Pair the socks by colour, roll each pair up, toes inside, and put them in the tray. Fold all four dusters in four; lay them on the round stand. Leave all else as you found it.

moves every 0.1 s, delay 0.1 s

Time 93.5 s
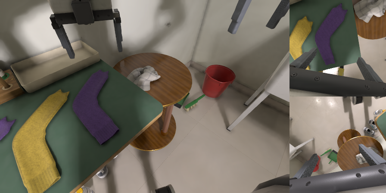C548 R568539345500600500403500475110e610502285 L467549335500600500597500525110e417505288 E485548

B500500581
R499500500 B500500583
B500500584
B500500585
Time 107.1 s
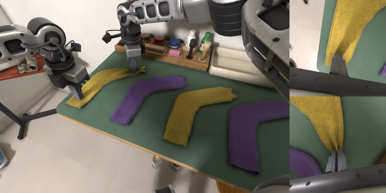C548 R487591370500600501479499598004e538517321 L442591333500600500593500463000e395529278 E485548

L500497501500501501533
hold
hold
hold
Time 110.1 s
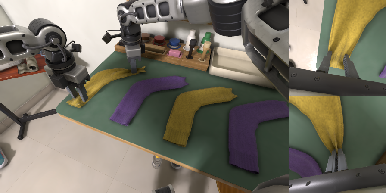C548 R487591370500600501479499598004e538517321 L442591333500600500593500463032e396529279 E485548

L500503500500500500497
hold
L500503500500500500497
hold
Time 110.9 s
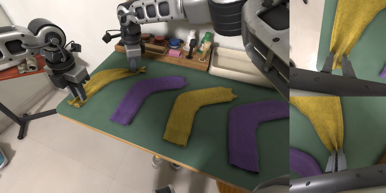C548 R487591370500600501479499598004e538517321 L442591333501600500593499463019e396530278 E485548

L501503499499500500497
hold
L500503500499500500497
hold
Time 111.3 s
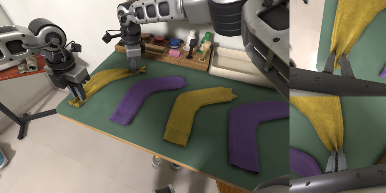C548 R487591370500600501479499598004e538517321 L442591333500600500593500464017e396529279 E485548

L500503500500500500497
hold
L500503499500500500497
hold
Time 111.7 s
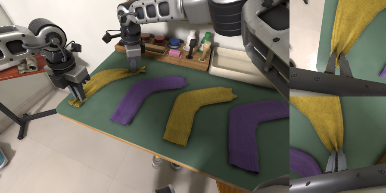C548 R487591370500600501479499598004e538517321 L442591333500600500593500464012e396529279 E485548

L500503500499500500497
hold
hold
hold
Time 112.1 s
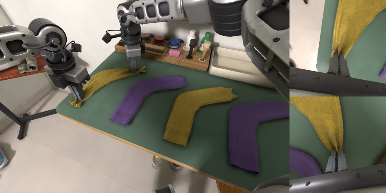C548 R487591370500600501479499598004e538517321 L442591333500600500593500464003e396529279 E485548

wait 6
R501498500 L500497499
R501492500499499500500 L500491499
R500482500 L500483500
R500475500 L500476500
R501472499499500500500 L500472500500501500500
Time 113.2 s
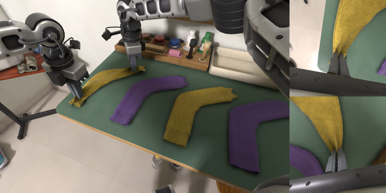C548 R487586369500600500479500598004e539514321 L442586333500600500593500464003e396526278 E485548

R501472499 L501471500
R503472499 L502471499
R505472498 L505472497
R510474496 L510475495
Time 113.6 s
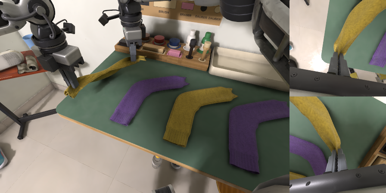C548 R488575369500600499479501598004e540510320 L443575333500600500593500463003e396522278 E485548

R514476494 L514477494
R518479493 L518480493
R521483492 L521482492
R524489491 L524488491
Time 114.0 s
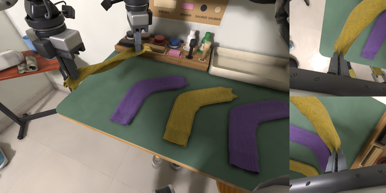C548 R495564366499600499479500598004e550501318 L450564330500600500593500463003e399516280 E485548

R526495490e526488495 L526494490
R527499490 L527499490
R527499491 L527500490
R528500491 L528500491
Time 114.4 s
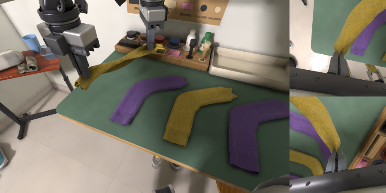C548 R506561362499600499479500598004e562497315 L461561325500600500593500463003e404515283 E485548

R528500491 L528500491e514495507
R528500491 L527500491e515494507
R528500491 L527500491
R528501491e527505493 L528501491
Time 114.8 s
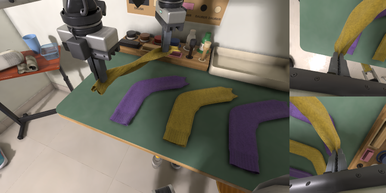C548 R518561358499600499479500598004e575496311 L473561321500600500593500463003e412513286 E485548

R528501492e527507492 L528501491
R528501492e526507491 L528500491
R528500492 L527500491
R527500492 L527501492
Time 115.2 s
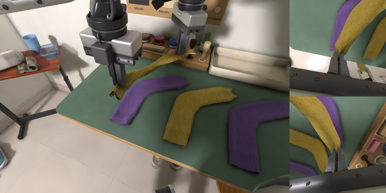C548 R529562355499600499479501598004e584498308 L484561318500600500593500463003e418512289 E485548

R527500492 L528501492
R528501492e524511488 L528500492
R529501492e524514488 L528500492
R529501492 L528501492
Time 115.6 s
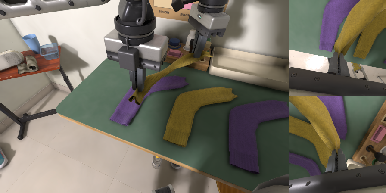C548 R541562351499600499479500598004e594502303 L496562314500600499593500463003e428511292 E485548

R528501492 L527501492
R526501492 L526501492
R524501493 L525501493
R520501495 L520501494
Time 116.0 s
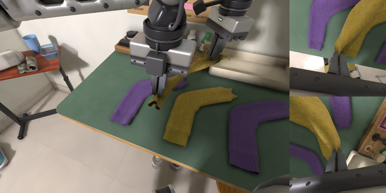C548 R553562347499600499479500598004e604507296 L508562310500600499593500463003e438511293 E485548

R514501497 L514501496
R507501498500499499500 L507501498
hold
R500500500 L500500500
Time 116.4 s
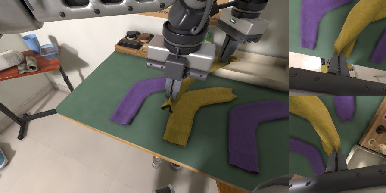C548 R559563346500600499478501597004e608509293 L514562308500600500593500463003e444511293 E485548

hold
hold
R500503500 L500504500
R500507500 L500508500
R500513500 L500513500
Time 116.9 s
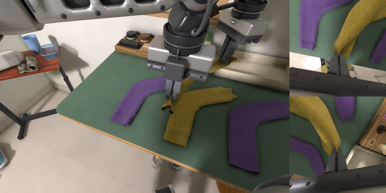C548 R560564346500600499478501597004e608509293 L514563308500600499593500463003e444511293 E485548

R501516499500501500500e503510500 L500516499
R501518498 L501518499
R501519498 L502519499
R501519498 L502519499501500500500
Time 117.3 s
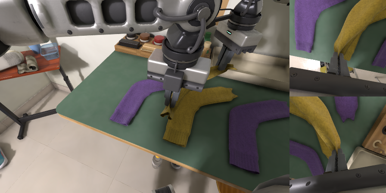C548 R560570345500600499479501598004e609513293 L515570308500600499593500463003e444514294 E485548

R502519497 L502520498
R503519496501500500500 L503519497
R503518495 L504518496
R505516493 L505516495
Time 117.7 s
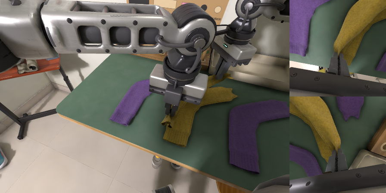C548 R561579344500600500479500598004e610516292 L516579307500600500593500463003e445519295 E485548

R506515493e506510494 L506515493
R505512494e506509494 L505512493
R504507495e504508496 L504507495
R502503497e502504498 L502503498
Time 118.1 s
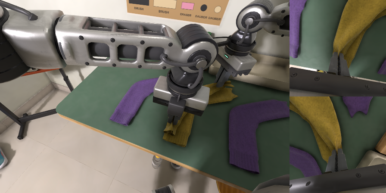C548 R563585341500600500479500598004e613520289 L518585304500600500593500463003e447522295 E485548

hold
hold
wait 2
R501502499 L501502498
R502504498 L502504497
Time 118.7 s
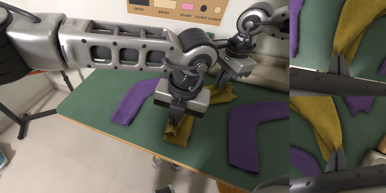C548 R563586340500600500479500598004e613521289 L518586304500600500593500463003e447522295 E485548

R504506496 L503506495
R505507494 L504507494
R505508494 L505507493500499500500
R504507495 L505507493
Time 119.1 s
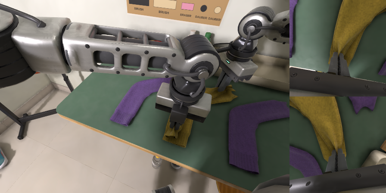C548 R565588339500600500479500598004e614522287 L520588302500600500593500463003e448523295 E485548

R504506495 L503506495
R503504496 L502505497
hold
R501501500 L501501499
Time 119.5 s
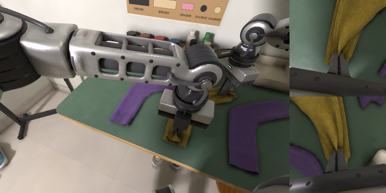C548 R566590337500600500479500598004e616524285 L521590300500600500593500464003e450524295 E485548

hold
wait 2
R500500500500500500540 L500501499499500500540
R500500500500500500540 L500501499499500500540
R500500500500500500534 L500501500500500500532
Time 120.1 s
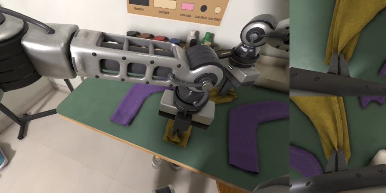C548 R566591337500600500479500598012e616524285 L521590300500600500593500464012e450525295 E485548

hold
hold
hold
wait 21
R500495500 L501494500
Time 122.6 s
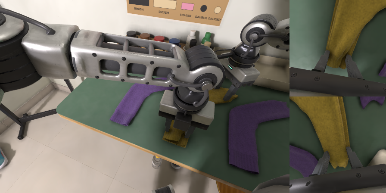C548 R566591337500600500479500598046e616524285 L521591300500600500593500464044e450525295 E485548

R500488500 L501487500
R499479500 L500479501500501500500
R497475501 L497475503
R488478505 L488478506
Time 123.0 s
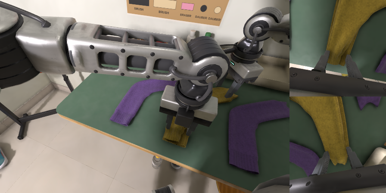C548 R566586337500600500479500598046e616523285 L521585300500600500593500463044e450522295 E485548

R478484509 L479483510
R472488511e482485523 L473489511
R471492511e480484523 L471492512
R471495512e479485522 L470495512
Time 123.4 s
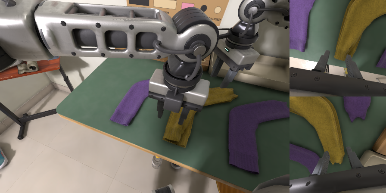C548 R558578340500600500479500598046e611518291 L514577304500600500593500463044e442518295 E485548

R470497513 L470497512
R470499512 L470500511
R470502512 L470502512
R471505512 L470505512
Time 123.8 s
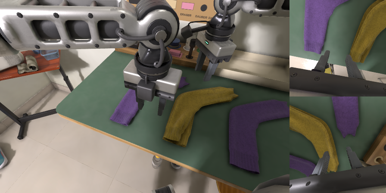C548 R545576345500600500479500598046e602513301 L501576309500600500593500463044e430518293 E485548

R471507512 L471507512
R472509512 L472509512
R474512511 L474512511e481504494
R481518508 L481519507e487506496
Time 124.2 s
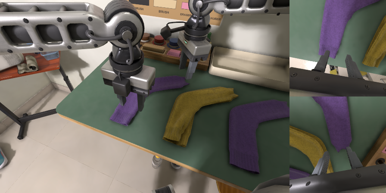C548 R533579351500600500479500598046e591512309 L488578314500600500593500463044e419520291 E485548

R489523504 L489523504
R496521502 L496521502
R499516501 L499515501
R500508500 L500508500
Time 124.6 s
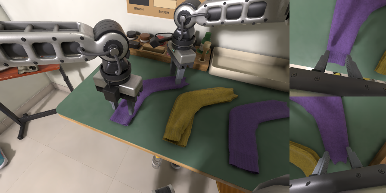C548 R527588353500600500479500598046e585515314 L482587316500600500593500463044e416524290 E485548

hold
hold
hold
R500502500 L500502500
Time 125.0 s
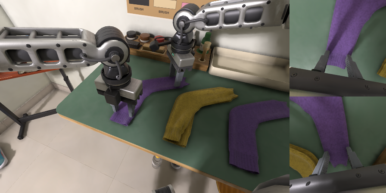C548 R527590353500600500479500598046e585516314 L482590316500600500593500463044e416525290 E485548

R500505500 L500504500
R500506500 L500506500
R500505500 L500505500
L500503500
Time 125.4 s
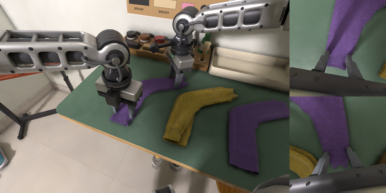C548 R527591353500600500479500598046e584516314 L482591316500600500593500463044e416526290 E485548

hold
hold
hold
hold
hold
R500503500
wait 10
R501503500499500500497 L500502500499500500497
R501503500499500500496 L500502500499500500508
R500503500500500500500
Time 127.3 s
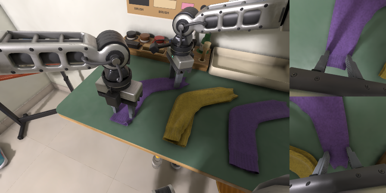C548 R527591353500600500479500598043e584517314 L482591317500600500593500463042e416526290 E485548

R500503499500500500497 L500502500500500500497
hold
R501503500500500500497 L500502500500500500497
hold
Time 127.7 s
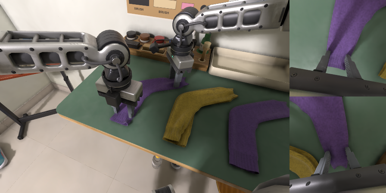C548 R527591353500600500479500598040e584517314 L482591317500600500593500463039e416526290 E485548

R501503500499500500497 L500502500500500500497
hold
R501503500500500500497 L500502500500500500497
hold
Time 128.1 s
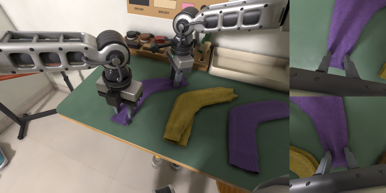C548 R527591353499600500479500598032e585517314 L482591317500600500593500463032e416526290 E485548

R501503500500500499497 L500502500500500500497
hold
R501503500500500500497 L499502500499500500497
hold
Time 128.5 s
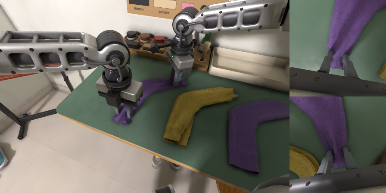C548 R527591353500600500479500598027e585517314 L482591317500600500593500463026e416526290 E485548

R500503500500500500497 L500502500500500500497
hold
R501503500499500500497 L500502499500500500497
hold
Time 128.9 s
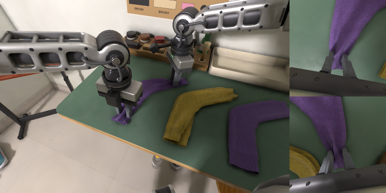C548 R527591353500600500479500598025e585517314 L482591317501600500593500463024e416526290 E485548

R501503500500500500497 L499502500499500501497
hold
R501503500500500499497 L499502500500500500497
hold
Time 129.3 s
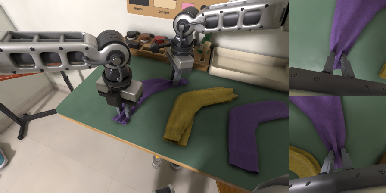C548 R527591353499600500479500598020e585517314 L482591317500600500593500463018e416526290 E485548

R500503500500500500497 L500502500500500500497
hold
R501503500500500500497 L500502500499500500497
hold
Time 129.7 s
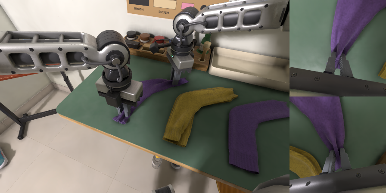C548 R527591353500600500479500598015e585517314 L482591317500600500593500463013e416526290 E485548

R501503500499500500497 L499502500500500501497
hold
R500503500500500500497 L500502499500500500497
hold
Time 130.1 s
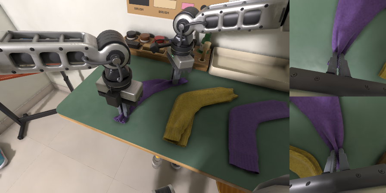C548 R527591353499600500479500598004e585517314 L482591317500600500593500463004e416526290 E485548

hold
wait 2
L499502500499500500508
hold
hold
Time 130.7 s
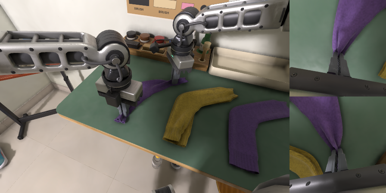C548 R527591353499600500479500598004e585517314 L482591317501600500593499463004e416526290 E485548

hold
hold
hold
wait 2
R500498500 L500497499
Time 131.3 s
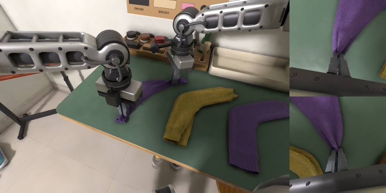C548 R527591353499600500479500598004e585517314 L482591317501600500593499463004e416526290 E485548

R500491500 L500491499500500501500
R500483500 L500483500500500501508
R500477500 L500477500
R500474500500500499500 L499474500
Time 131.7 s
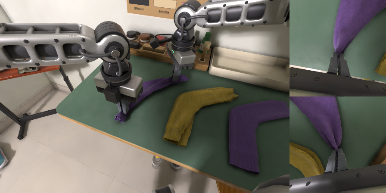C548 R527585353499600500479500598004e585514313 L482585316500600500593500463004e416522290 E485548

R500473500 L499473500
R500473500 L500473500
R500473500 L500473500
R500474500 L500474500
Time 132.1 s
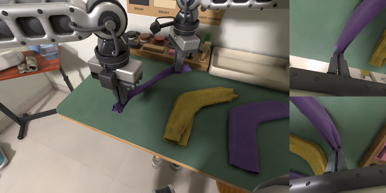C548 R527573353500600500479500598004e586510312 L482573316500600500593500463004e416517289 E485548

R500476500 L500476499
R500481500 L500481500
R500486500e498491498 L500487500
R500493500 L500493500500499501500
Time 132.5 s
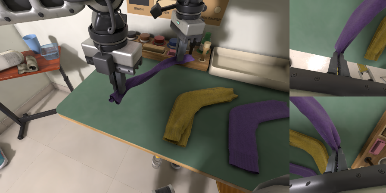C548 R527565353500600500479500598004e586508311 L482565316500600500593500463004e416513288 E485548

hold
L500500500500500500500
hold
R500500500
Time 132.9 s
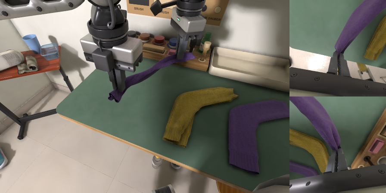C548 R527564353500600500479500598004e585506311 L482564316499600500593501463004e416512288 E485548

hold
hold
hold
B500500494
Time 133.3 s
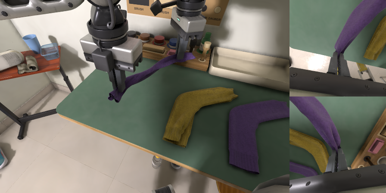C548 R527564353500600500479500598004e585506311 L482564316499600500593500463004e416512288 E485548

B500500482
B500500468
R502500500 L502500500 B500500456
B500500446
